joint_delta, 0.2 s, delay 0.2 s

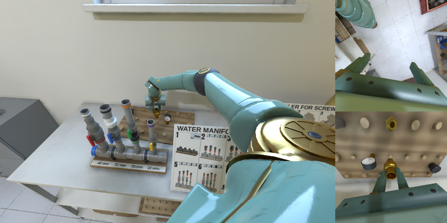R joints 87 44 -110 55 -112 68 -142, 596 -464 123, 19 -18 -97, 66 75 -1, 27. L joints 125 10 63 92 7 136 15, 213 580 529, 0 0 -100, 0 100 0, 110. Torso joints 394. Base. Head -46 40. Camera 107 -61 641, 53 -55 -64, -72 -70 0

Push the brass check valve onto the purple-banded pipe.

R652591460753419638608473 B500500500
